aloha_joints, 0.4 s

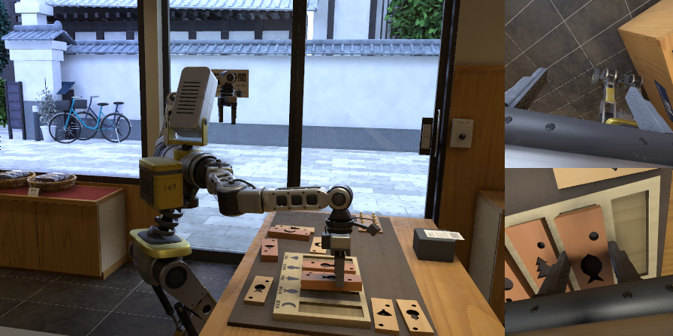R joints 92 115 -83 66 -99 95 -8, 105 -749 921, -3 -9 -100, -67 -74 8, 52. L joints -26 143 39 59 131 -112 7, 431 376 1221, 0 0 -100, 0 -100 0, 110. Torso joints 341. Base. Camera -669 -1504 1403, 55 82 -19, 83 -55 2
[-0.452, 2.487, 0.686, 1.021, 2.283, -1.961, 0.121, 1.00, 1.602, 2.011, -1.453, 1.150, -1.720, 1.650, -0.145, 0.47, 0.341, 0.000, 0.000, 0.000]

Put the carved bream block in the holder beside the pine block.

[-0.452, 2.487, 0.686, 1.022, 2.283, -1.961, 0.121, 1.00, 1.604, 2.014, -1.481, 1.160, -1.713, 1.625, -0.138, 0.38, 0.341, 0.000, 0.000, 0.000]
